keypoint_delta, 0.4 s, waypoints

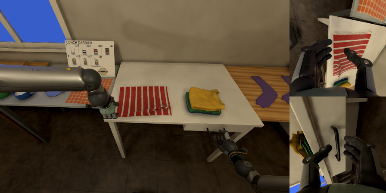R 478 761 377, 2 36 93, -2 93 -35, 31, tips 0 -25 144, 23 25 146, 0 24 146, -23 23 146. L -178 563 424, -1 91 41, -3 -41 91, 32, tips 0 26 145, 23 -24 146, 0 -24 146, -23 -24 147. Base. Head 2 47. Camera 1511, 0 73 68, 100 0 0

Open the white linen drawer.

R500504508499505499500496502t500499500i500498500m500499500r500501500 L500500500500498504500502496t500500500i500500500m500500500r500500500 B500500500
